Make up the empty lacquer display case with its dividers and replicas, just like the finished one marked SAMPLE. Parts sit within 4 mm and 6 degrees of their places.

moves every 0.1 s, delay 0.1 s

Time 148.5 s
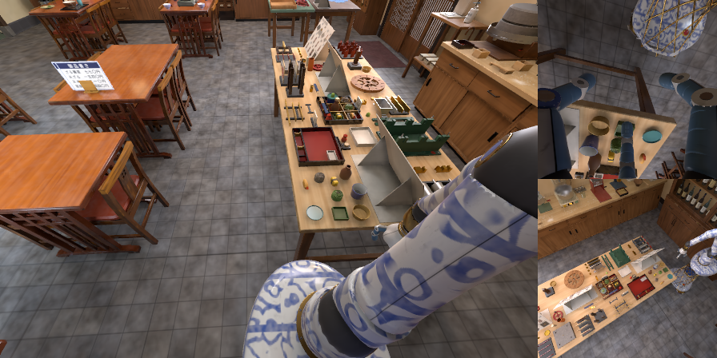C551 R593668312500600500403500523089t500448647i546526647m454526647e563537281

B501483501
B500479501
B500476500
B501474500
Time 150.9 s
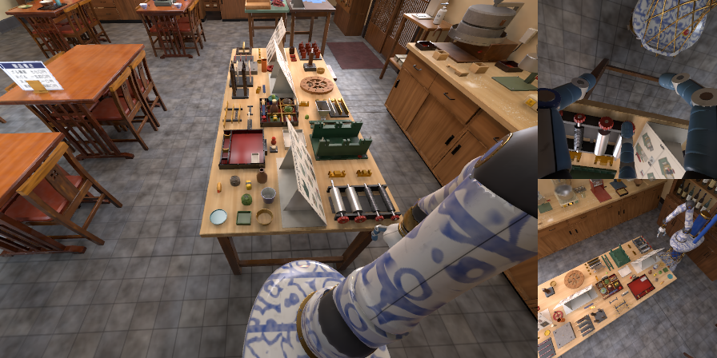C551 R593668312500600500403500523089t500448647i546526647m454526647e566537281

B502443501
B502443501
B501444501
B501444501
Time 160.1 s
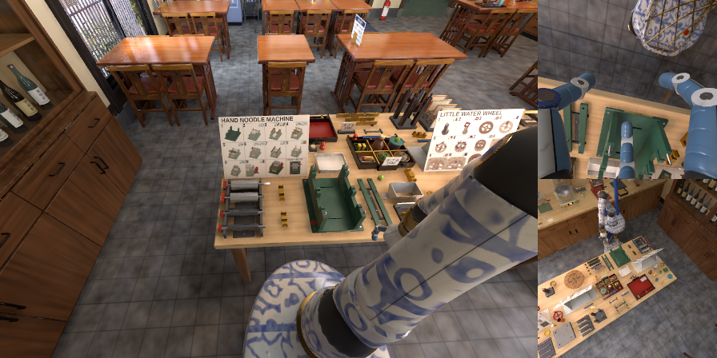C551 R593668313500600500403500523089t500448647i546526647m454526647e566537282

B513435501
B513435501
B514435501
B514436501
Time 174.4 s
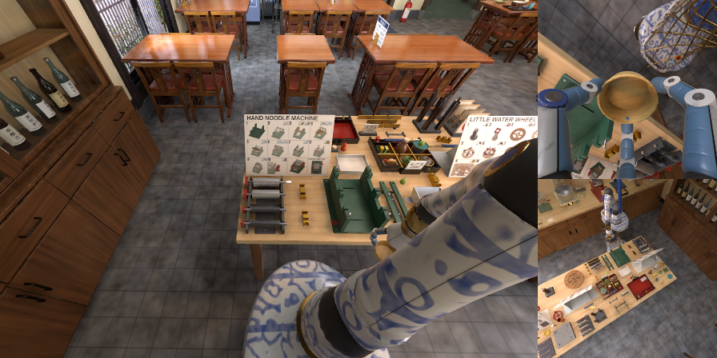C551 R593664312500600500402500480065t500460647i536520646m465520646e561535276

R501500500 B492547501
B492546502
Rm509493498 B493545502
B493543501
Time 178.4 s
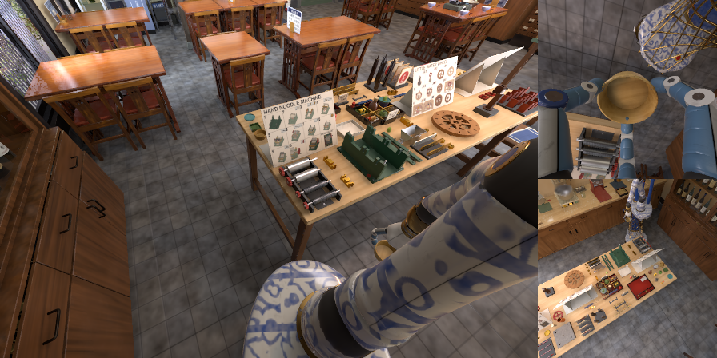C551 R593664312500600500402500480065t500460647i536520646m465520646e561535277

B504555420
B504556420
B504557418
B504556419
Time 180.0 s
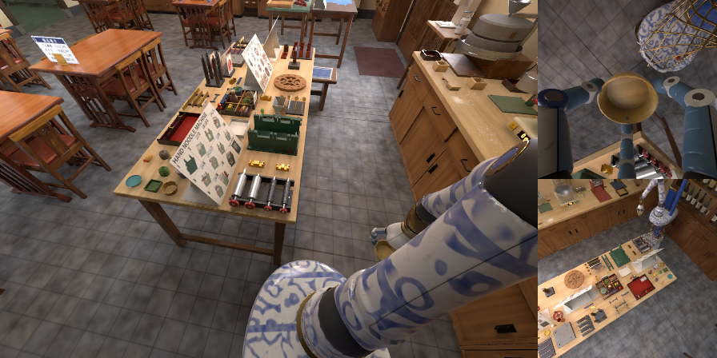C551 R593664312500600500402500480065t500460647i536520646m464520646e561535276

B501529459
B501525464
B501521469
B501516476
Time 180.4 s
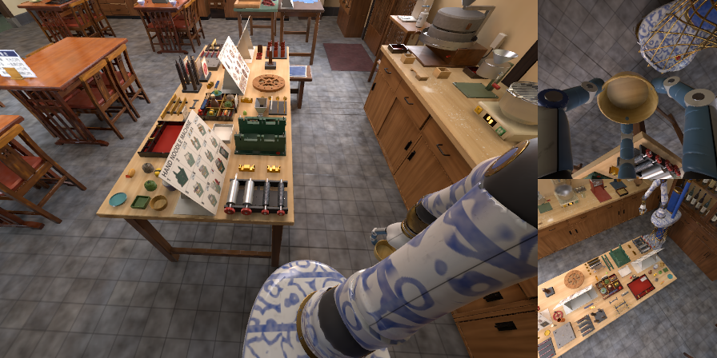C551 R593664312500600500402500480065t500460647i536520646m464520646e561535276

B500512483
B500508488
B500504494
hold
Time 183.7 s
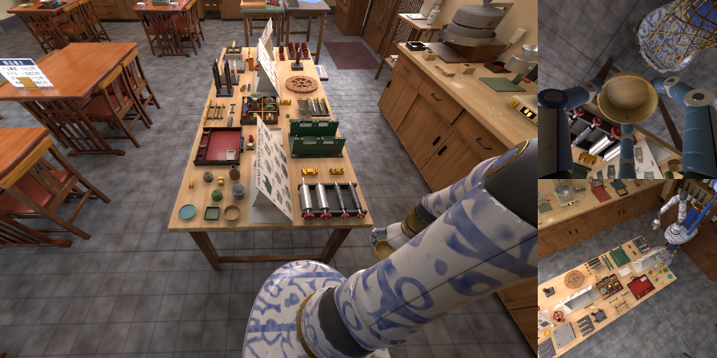C551 R593665312500600500402500480065t500460647i536520647m465520646e558535276

B503559499
B503560499
B503560499
B503559499
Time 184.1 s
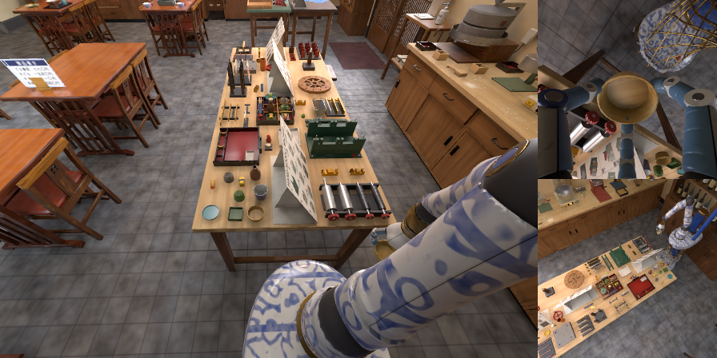C551 R593665312500600500402500480065t500460647i536520647m465520646e558535276

B503559500
B503559500
B503558499
B503557499
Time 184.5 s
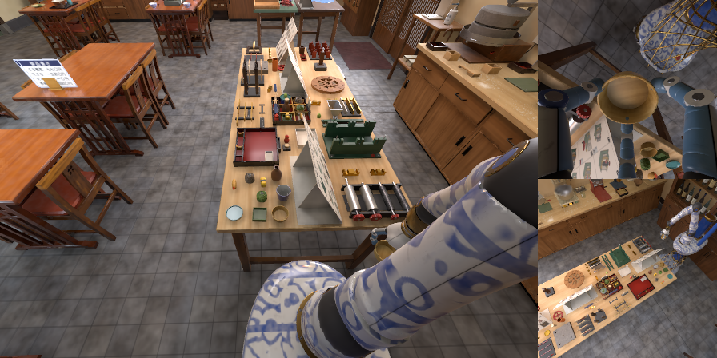C551 R593664312500600500402500480065t500460647i536520647m465520646e558535276

B503556499
B502554499
B502553500
B503552500
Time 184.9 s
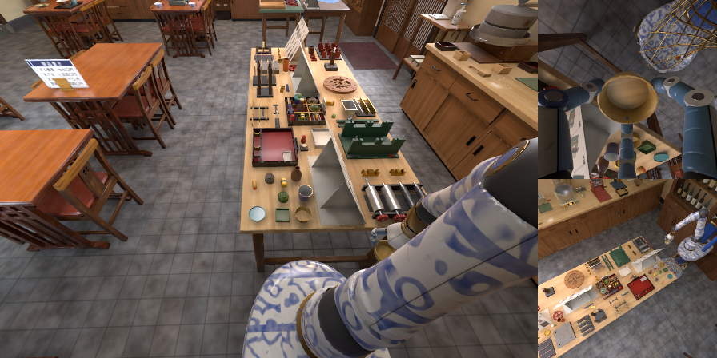C551 R593665312500600500402500480065t500460647i536520647m465520646e558535276

Ri489492497m509494498 B503549499
B502548499
B502546500
B502544500
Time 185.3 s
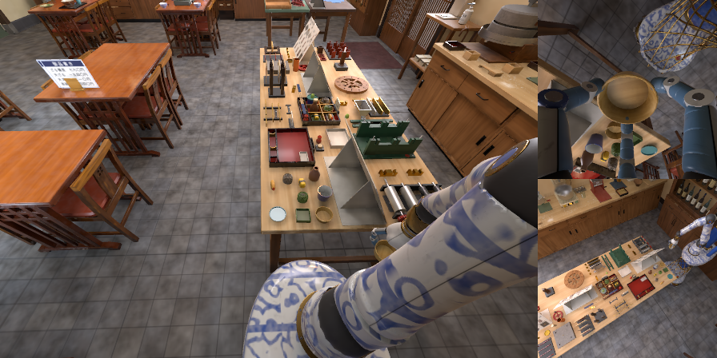C551 R593665312500600500402500480065t500460647i536520646m464520646e558535276

B502541499
B502539499
B502536500
B502533500
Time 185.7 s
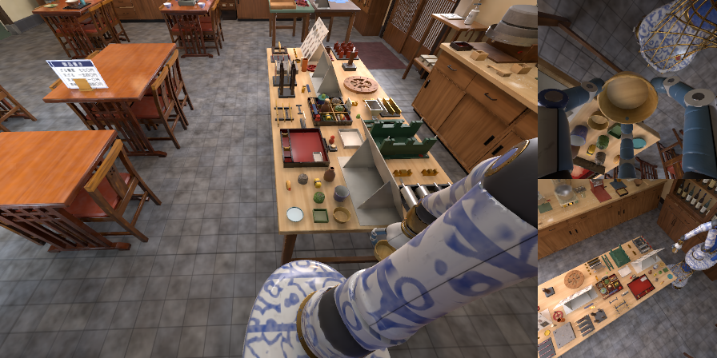C551 R593665312500600500402500480065t500460647i536520646m464520646e559535276

B502530500
B501527500
B501524500
B501521499
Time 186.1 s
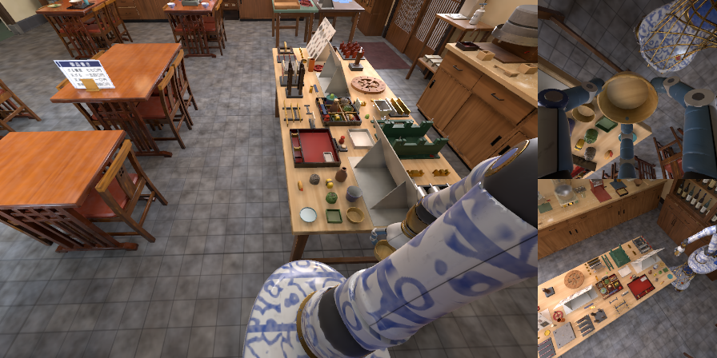C551 R593664312500600500402500480065t500460647i536520646m464520646e560535276

B501518499
B501515500
B501512500
B500508500
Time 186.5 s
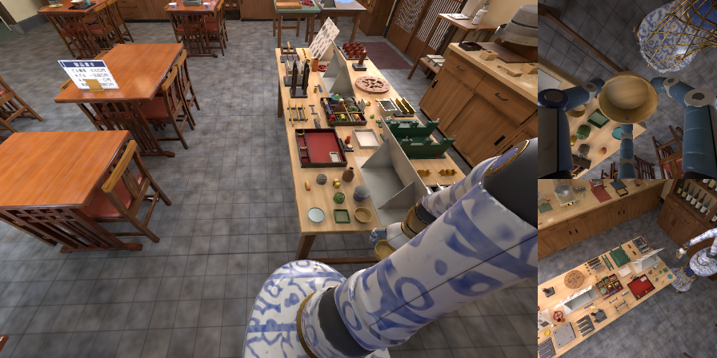C551 R593664312500600500402500480065t500460647i536520646m464520646e561535276

B500504500
B500502499
B500503496
B500507490
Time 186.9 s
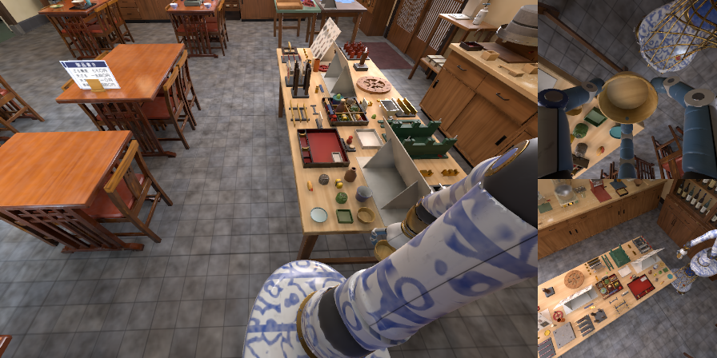C551 R593665312500600500402500480065t500460647i536520646m464520646e561535276

B500512484
B500516478
B501520471
B501524466
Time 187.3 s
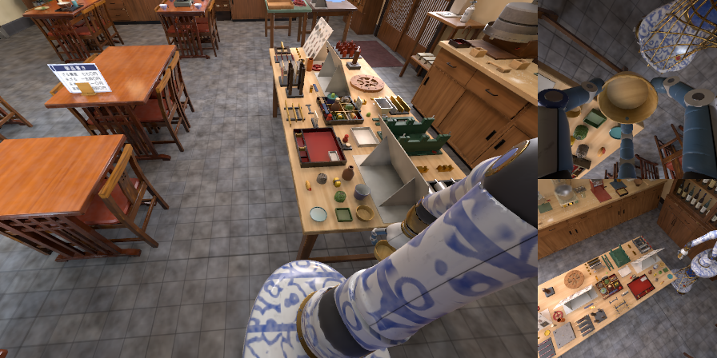C551 R593665312500600500402500480065t500460647i536520646m464520646e560535276

B501529460
B501533454
B502536450
B502539445
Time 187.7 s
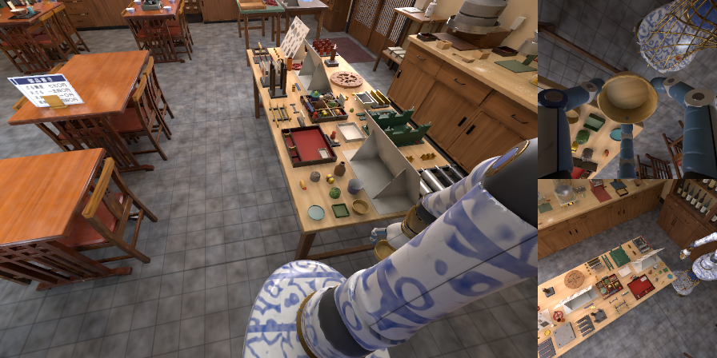C551 R593665312500600500402500480065t500460647i536520646m464520646e560535276

B502542440
B503545437
B503548433
B503550430
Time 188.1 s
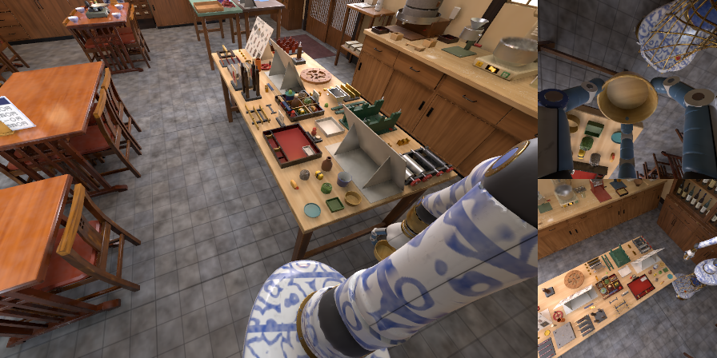C551 R593665312500600500402500480065t500460647i536520646m464520646e559535276

B503552427
B504553426
B504555423
B504555422
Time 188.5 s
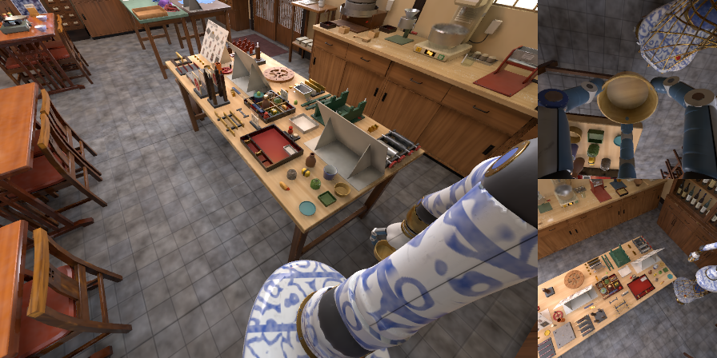C551 R593665312500600500402500480065t500460647i536520646m464520646e559535276

B504556421
B504557421
B504556422
B504555423
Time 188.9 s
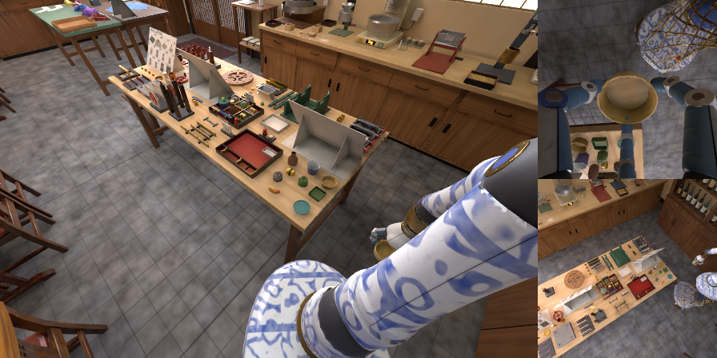C551 R593664312500600500402500480065t500460647i536520646m464520646e559535276

B504554424
B503553426
B503552428
B503550430
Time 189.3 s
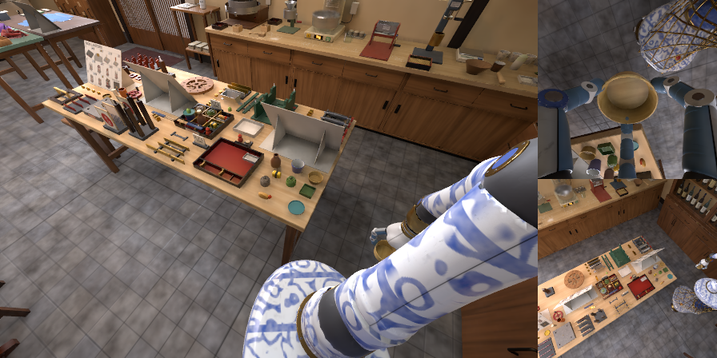C551 R593665312500600500402500480065t500460647i536520646m464520646e559535276

B503547434
B503544438
B502542441
B502539446
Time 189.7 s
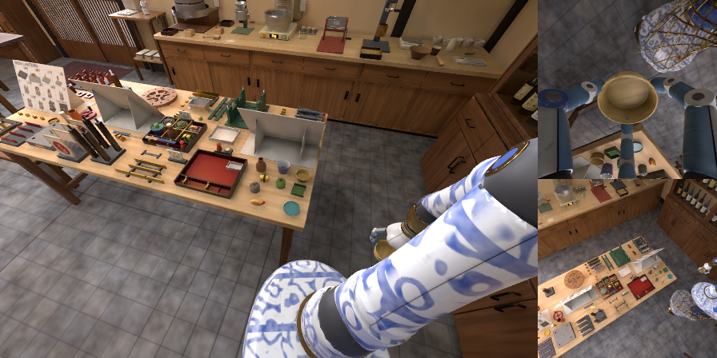C551 R593665312500600500402500480065t500460647i536520646m464520646e559535276

B502535451
B501531456
B501527461
B501524467
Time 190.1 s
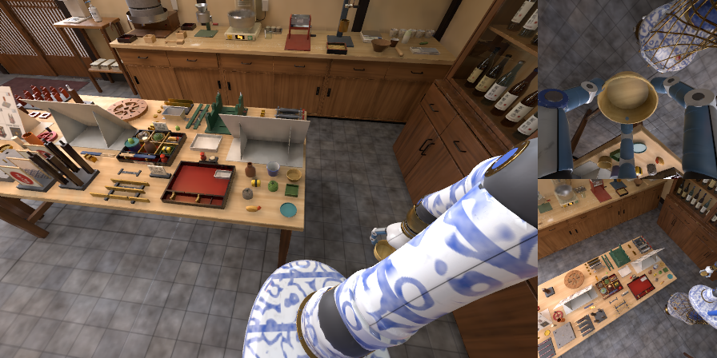C551 R593665312500600500402500480065t500460647i536520646m464520646e560535276

B500520473
B500516478
B500511485
B500506492
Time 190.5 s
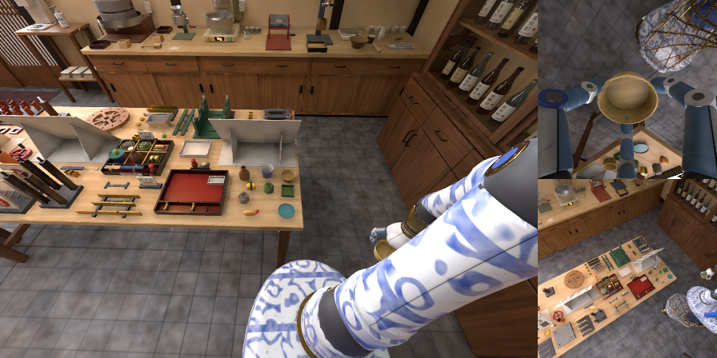C551 R593664312500600500402500480065t500460647i536520646m464520646e561535276

hold
hold
hold
B501503500
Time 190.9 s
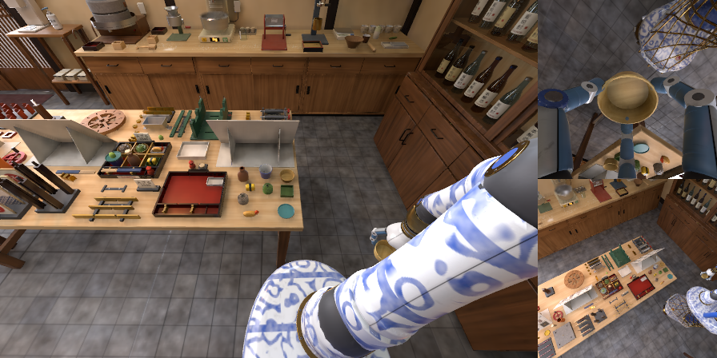C551 R593665312500600500402500480065t500460647i536520646m464520646e561535276

B503509500
B507516499
B510524499
B512532499
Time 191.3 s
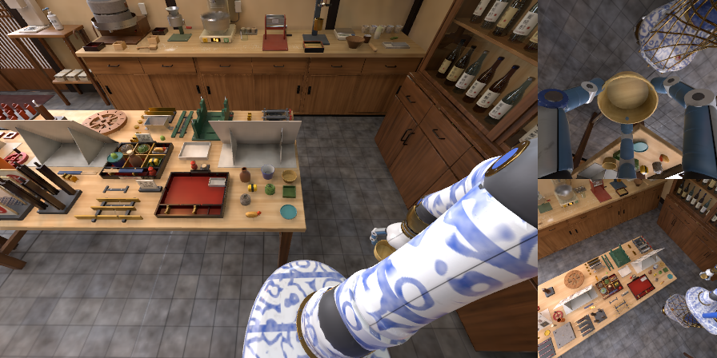C551 R593665312500600500402500480065t500460647i536520646m464520646e559535277

B515538499
B518545499
B520550498
B521555498
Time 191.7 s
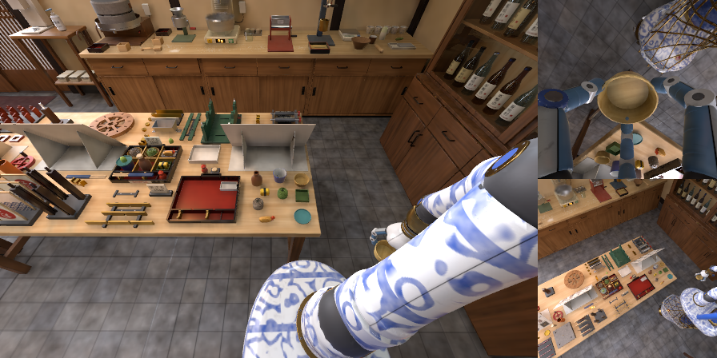C551 R592665312500600500402500480065t500460647i536520646m464520646e558535277

B523558498
B524561498
B525563498
B525564498
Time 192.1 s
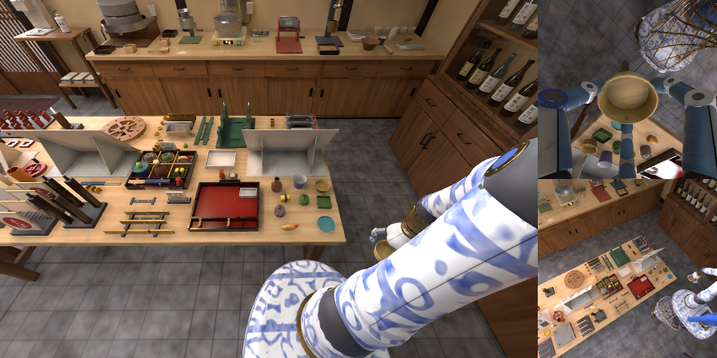C551 R593665312500600500402500480065t500460647i536520646m464520646e557535277

B525564498
B525562498
B524560498
B522556498
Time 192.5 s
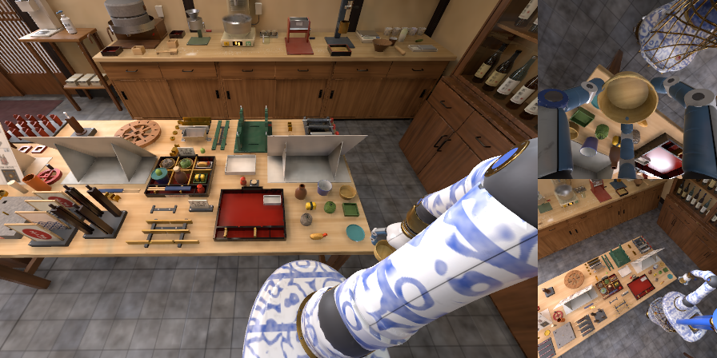C551 R593664312500600500402500480065t500460647i536520646m464520646e558535277

B520552498
B519548498
B516541498
B514535499
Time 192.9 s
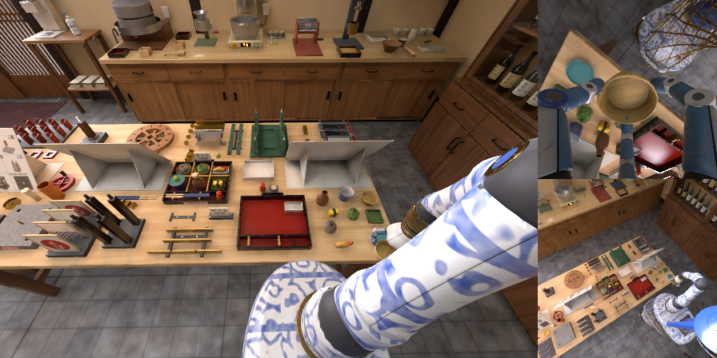C551 R593664312500600500402500480065t500460647i536520646m464520646e559535277

B511528499
B508520499
B505512500
hold
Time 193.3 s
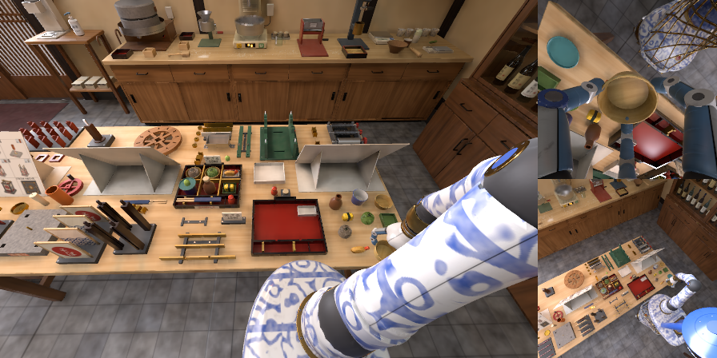C551 R593664312500600500402500480065t500460647i536520646m464520646e561535276

hold
R500500500
R493500505500499500500
R485500511500497500500
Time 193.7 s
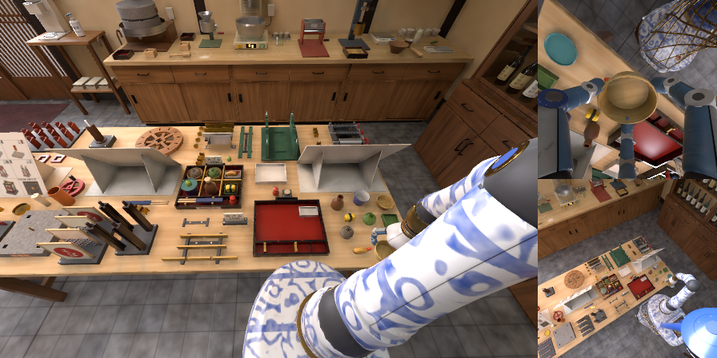C551 R592665312500600500402500480065t500460647i536520646m464520646e561535277

R475499519500495500500
R466499527500494500500
R459500533500493500500
R455500536500491500500
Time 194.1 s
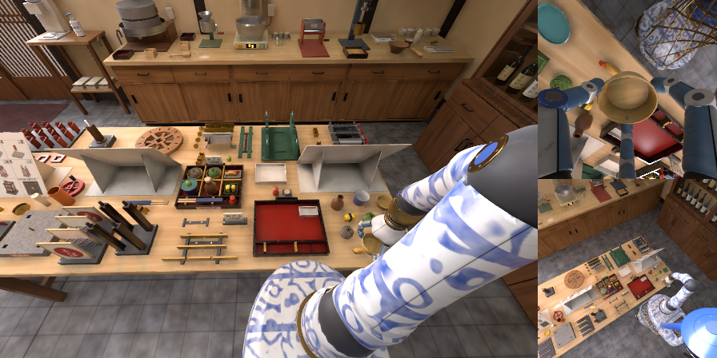C551 R580664322501600500404501472065t500460647i536520646m464520646e557535281

R452500538500491500500
R451500538500491501500
R453500538501491501500
R453500538501491501500
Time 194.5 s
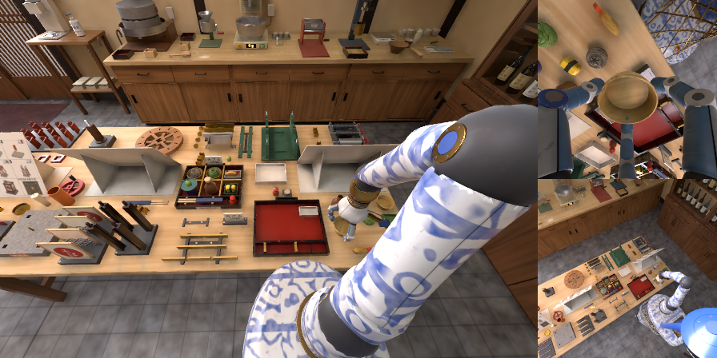C551 R558664338501600499409501459065t500460647i536520646m464520646e553537291

R453501537500491501500
R453503537501491500500
R454507536501492500500
R457511534500492501500
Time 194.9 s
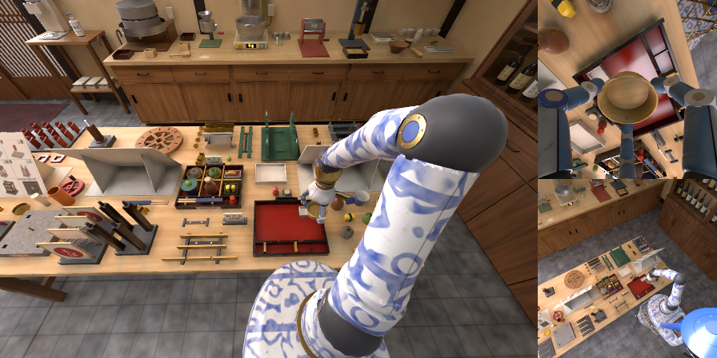C551 R537666355501600499415501447065t500460647i536520646m464520646e549543305

R462519531501493501500
R467528526501494500500
R477535518501496500500
R488538510501498501500
